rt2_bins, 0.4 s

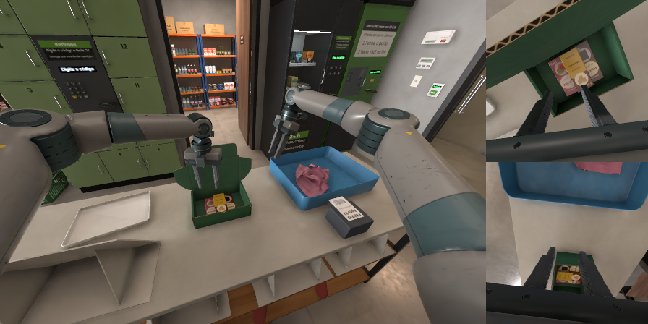R 763 -275 224, -8 28 -96, -99 -12 5, 46. L 667 37 163, 0 -1 -100, -23 -97 1, 57. Base. Camera 145 -17 620, 82 -14 -56, -17 -99 0

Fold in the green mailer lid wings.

0 134 157 131 128 128 128 163 132 183 176 125 130 26 154 128 128 128
